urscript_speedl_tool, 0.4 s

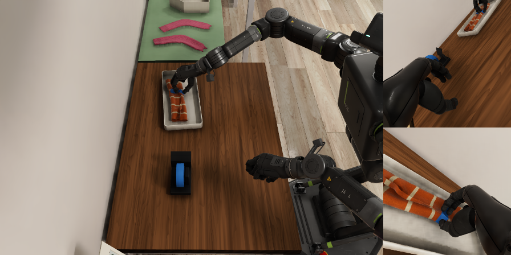R -59 1050 1179, -24 97 2, -97 -24 6, 16, tips 15 31 124, 23 62 125, 6 62 125, -10 40 66, -21 39 59. L 209 975 689, -23 96 14, 85 27 -46, 43, tips 15 -18 124, 24 -75 125, 6 -76 125, -10 -40 66, -22 -39 59. Base. Camera 1078, -1 74 68, 100 1 0

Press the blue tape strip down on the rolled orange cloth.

speedl(in_tool([0.000, 0.000, 0.000, 0.00, 0.00, 0.00]), a=5) # right
rq_move(228) # right
set_thumb([0.001, 0.011, -0.004]) # right
set_index([0.000, -0.003, 0.000]) # right
set_middle([0.000, -0.006, -0.003]) # right
set_ring([0.000, 0.001, -0.012]) # right
set_little([0.001, 0.000, -0.007]) # right
speedl(in_tool([0.000, 0.000, 0.000, 0.00, 0.00, 0.00]), a=5) # left
rq_move(140) # left
set_thumb([0.000, 0.000, 0.000]) # left
set_index([0.000, 0.000, 0.000]) # left
set_middle([0.000, 0.000, 0.000]) # left
set_ring([0.000, 0.000, 0.000]) # left
set_little([0.000, 0.000, 0.000]) # left
set_base([0.000, 0.000, 0.000])
